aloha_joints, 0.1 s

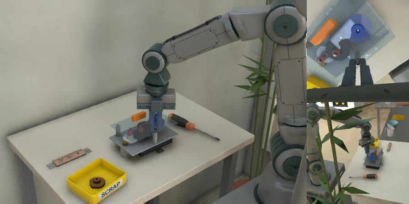R joints -43 7 -10 115 2 59 69, 388 226 947, -1 0 -100, -59 -81 0, 8. Torso joints 398. Camera -422 875 1617, 68 -54 -49, -61 -79 2
[-0.757, 0.117, -0.173, 2.006, 0.034, 1.024, 1.197, 0.07, 0.398]

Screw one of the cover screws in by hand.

[-0.783, 0.118, -0.203, 2.006, 0.039, 1.020, 1.678, 0.00, 0.398]
